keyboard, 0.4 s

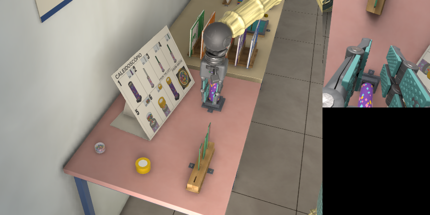R 163 755 923, 0 100 1, -93 0 36, 26. Camera 964, -1 66 75, 100 1 0

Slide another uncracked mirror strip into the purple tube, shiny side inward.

> a17 f7 s89
